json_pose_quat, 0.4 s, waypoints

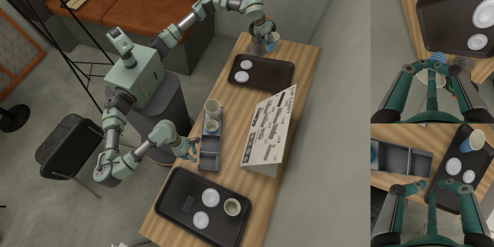R 485 -266 211, 41 0 -91, 0 -100 0, 28, tips 0 -22 147, 19 11 146, -19 11 146. L 601 491 280, 43 17 -89, -77 -45 -46, 0, tips 0 4 147, 6 -4 146, -7 -5 147. Base. Camera 706 -468 1130, -32 33 -89, 88 45 -15
{"right": {"position": [0.485, -0.266, 0.211], "rotation": [0.000, 0.978, 0.000, 0.209], "gripper": 0.028, "thumb": [0.000, -0.022, 0.147], "index": [0.019, 0.011, 0.146], "middle": [-0.019, 0.011, 0.146]}, "left": {"position": [0.601, 0.491, 0.280], "rotation": [0.187, -0.839, 0.490, -0.144], "gripper": 0.000, "thumb": [0.000, 0.004, 0.147], "index": [0.006, -0.004, 0.146], "middle": [-0.007, -0.005, 0.147]}, "base": [0.000, 0.000, 0.000]}

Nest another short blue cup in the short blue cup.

{"right": {"position": [0.485, -0.267, 0.211], "rotation": [0.000, 0.978, 0.000, 0.210]}, "left": {"position": [0.575, 0.399, 0.317], "rotation": [0.176, -0.798, 0.555, -0.157], "gripper": 0.006, "thumb": [0.000, -0.010, 0.138], "index": [-0.010, 0.006, 0.135], "middle": [0.010, 0.006, 0.135]}}
